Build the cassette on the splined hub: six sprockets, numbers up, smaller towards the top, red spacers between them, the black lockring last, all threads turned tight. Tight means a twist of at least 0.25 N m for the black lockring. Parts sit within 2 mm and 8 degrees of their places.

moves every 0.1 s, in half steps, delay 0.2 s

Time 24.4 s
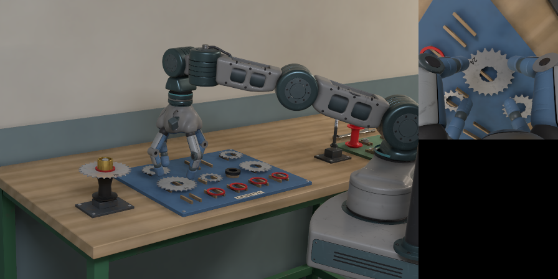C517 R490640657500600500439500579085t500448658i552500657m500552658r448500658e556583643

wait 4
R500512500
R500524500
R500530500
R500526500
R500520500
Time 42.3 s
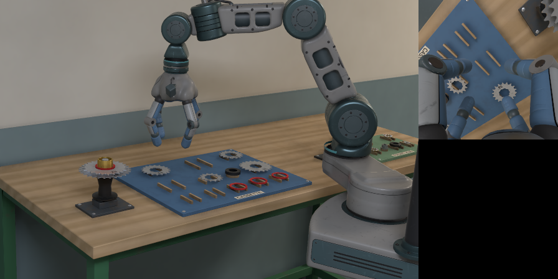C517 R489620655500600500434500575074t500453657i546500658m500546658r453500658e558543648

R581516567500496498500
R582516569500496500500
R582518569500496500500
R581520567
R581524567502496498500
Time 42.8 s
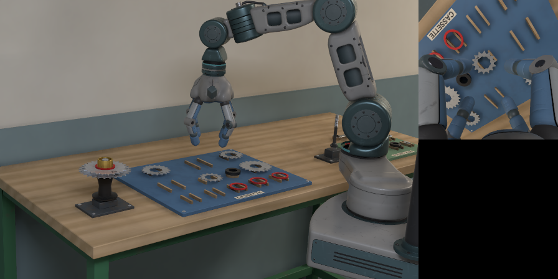C517 R511624673499600500431500573074t500453657i546500658m500546658r453500658e577540653

R581526567
R577530564500496500500
R570532559
R559534549500496500500
R547534537
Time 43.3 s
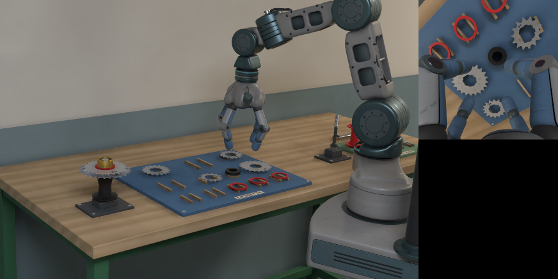C517 R533631691500600500429500570074t500453657i546500658m500546658r453500658e590539657

R530530526502496498500e509510512
R517524515
R507516505
hold
hold
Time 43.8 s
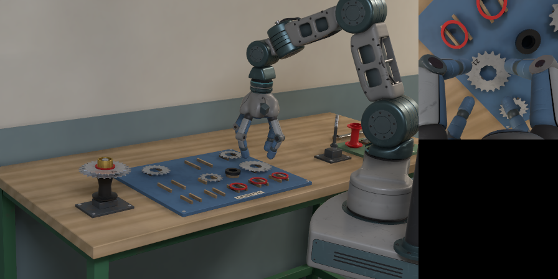C517 R542639698500600500427500568074t500453657i546500658m500546658r453500658e593540660

hold
R498500500
R498502500
R500512500
R500524500
R500528500
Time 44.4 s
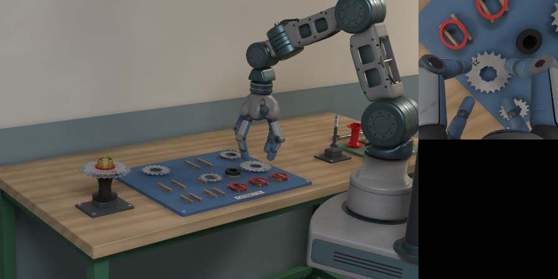C517 R542640699500600500427500568074t500453657i546500658m500546658r453500658e593541661

R500526500
R500520500
R500514500
hold
hold
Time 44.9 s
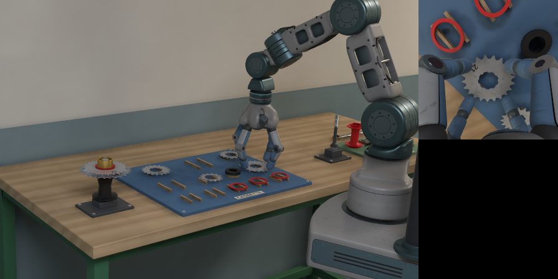C517 R542647699501600500427500568074t500453657i546500658m500546658r453500658e590542662

Rt500505500i495500500m500494500r505500500
hold
Rt500505500i494500500m500494500r505500500
R500502500t500499500i494500500m500494500r506500500
Ri498500500m500494500r505500500
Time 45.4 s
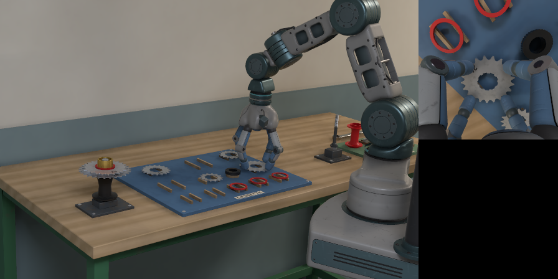C517 R542647698500600500427500568066t500457657i543500658m500542658r457500658e590542662

Ri499500500m500497500r501500500
Rt500504499i494500498m500494498r506500498
Rt500508499i489500497m500489497r510500497
Rt500509498i487500496m500487496r513500496
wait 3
R495490495
R488476490
R473462477
R456456464
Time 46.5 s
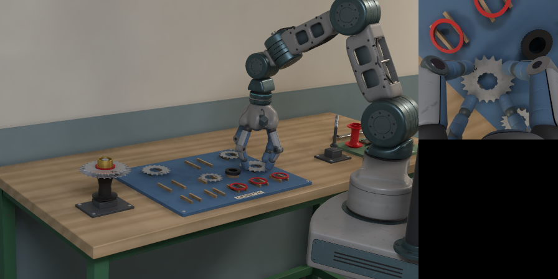C517 R542646698500600500427500568064t500457657i542500658m500540658r459500658e590542662

R438452450500502500500
R426454440500504500500
R421458435500504500500
R419462433498504500500
R419466433498504500500
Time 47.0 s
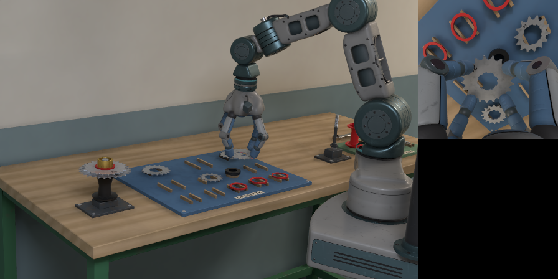C517 R529635688500600500428500569064t500457657i542500658m500540658r459500658e587540657

R419470433500504500500
R418472431
R418474431500504502500
R416476432e441518484
R416478432498504500500e433520483
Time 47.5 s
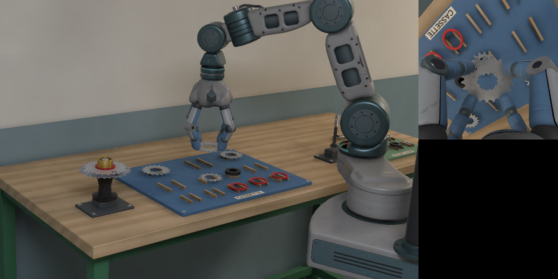C517 R506625670501600500430500572064t500457657i542500658m500540658r459500658e573540653

R418480431e428518478
R414482432500504500500
R416484432
R416486430500504502500
R416490430500504502500
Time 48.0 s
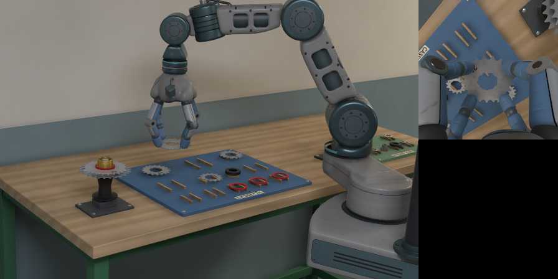C517 R484620651501600500433501574064t500457657i542500658m500540658r459500658e555545647

R416492432500504502500
R419496435
R426500440500504500500
R440504449500504500500
R453508461500504502500
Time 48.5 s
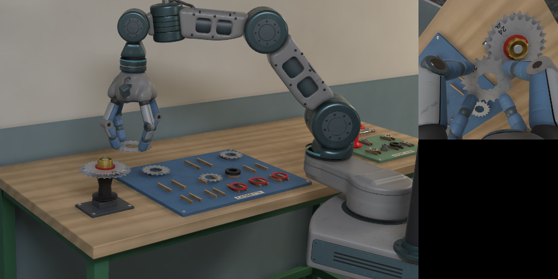C517 R461617633500600500436500577064t500457657i542500658m500540658r459500658e533552637

R470510476
R483512485500502502500
R492508493
R498502498
hold
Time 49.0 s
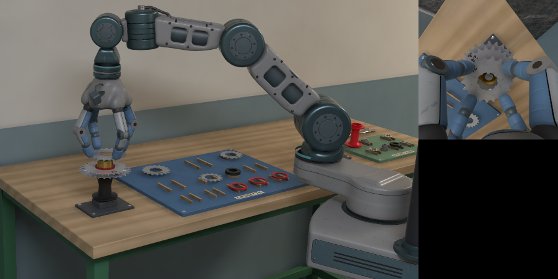C517 R450619624500600500438500579064t500457657i542500658m500540658r459500658e522558629

hold
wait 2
R500502500
R500506500
R500508500
R500510500
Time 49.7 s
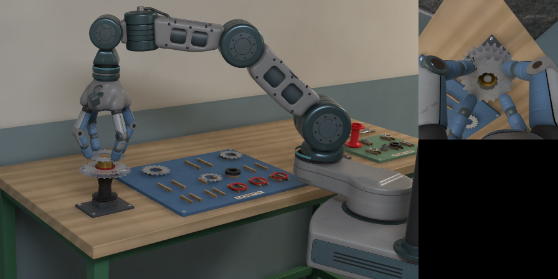C517 R450620624500600500438500579064t500457657i542500658m500540658r459500658e522558629

R500510500
R502508500e501512506
R500508502e501510506
R500508502e498504502
R500510500e498500500
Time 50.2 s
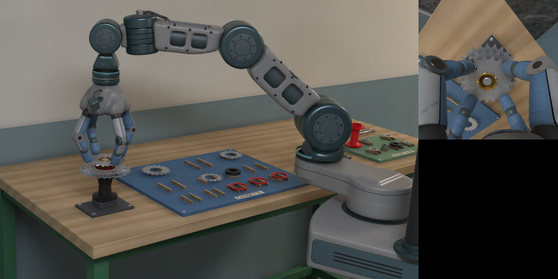C517 R450622623500600500438500579064t500457657i542500658m500540658r459500658e522559630

R500510500
R500508500
R500508500
hold
hold
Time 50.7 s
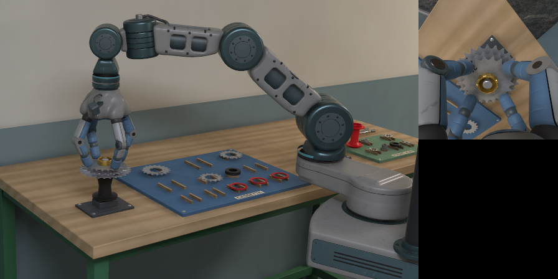C517 R449625624500600500438500579064t500457657i542500658m500540658r459500658e522560630

hold
Rr512500496
R500498500t500506498i491500497m500492497r508500497
R500496500t500501500i499500499m500500499r500500499
R500492502t500497500i504500500m500506500r495500500
R500480502i505500500m500507500r494500500
R505470503t500499500i501500500m500494500r505500500
R529466510m500488500r512500500
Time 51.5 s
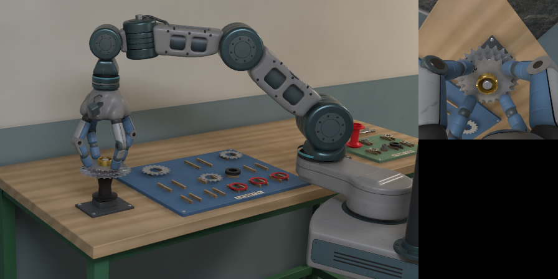C517 R450625624500600500438500579065t500456657i542500657m500541657r458500657e522559630

R556470523t500500501i499500500
R579482535t500499500m500489500r512500500
R590496538i501500500m500494500r505500500
R594504540m500495500r505500500
R595506541t500503500i497500500m500498499r502500500
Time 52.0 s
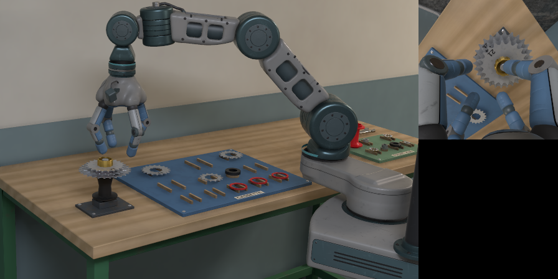C517 R460618628499600500438499579058t500454658i544500657m500532658r468500657e532552634

R592510540t500506499i491500498m500494497r506500497
R592512540t500510500i490500500m500499500r502500500
R592516540t500512500i489500500
R592518540t500511501i490500501
R590522538t500502500i499500500m500499500
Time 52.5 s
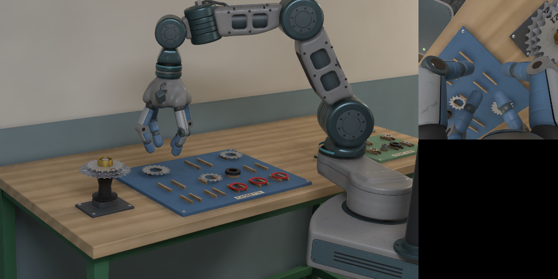C517 R485620639499600501438499579046t500460657i538500657m500525656r474500656e557542642

R590524538t500502499i495500498m500494498r506500498
R590528538t500504500i496500500m500501500r500500501
R588532539t500504499i496500499m500497499r503500499
R581534536t500505498i493500498m500494497r506500497
R570538532t500502500i499500501m500502501r498500500
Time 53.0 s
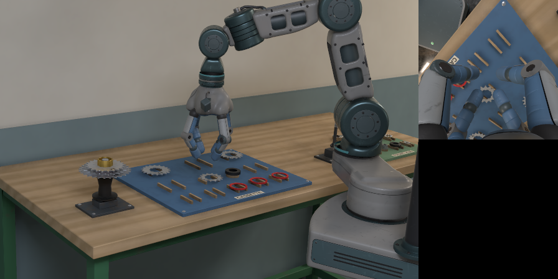C517 R510626649499600500438499579035t500470657i529500656m500524656r476500657e578538647

R554538525t500501500i498500500m500499500r501500500
R540536516t500503500i495500499m500496499r504500499
R524530509t500498501i502500501m500503501r497500501
R511522504t500499501i502500501
R502512502m500506502r494500502
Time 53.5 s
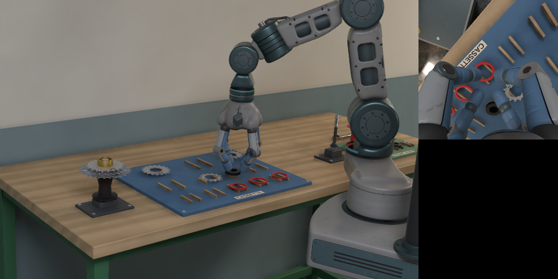C517 R527636656499600500438500579029t500474656i524500656m500522656r478500656e590536648

hold
hold
R498510498
R498522498
R500528498e486510503
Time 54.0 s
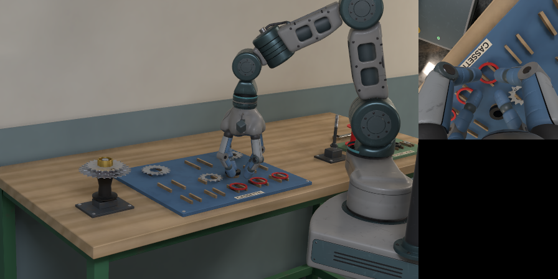C517 R528639657500600500438500579034t500473657i526500657m500526657r474500657e590536648

R500526500e488510502
R502520500e490508502
R500514500
hold
hold
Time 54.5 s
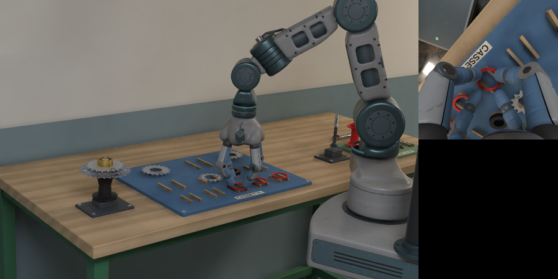C517 R528646657500600500438500579034t500473657i526500657m500526657r473500657e586538649

Rt500505500i496500500m500495500r505500500
hold
Rt500505500i496500500m500495500r505500500
Rt500505500i496500500m500495500r505500500
Rt500505500i496500500m500495500r505500500
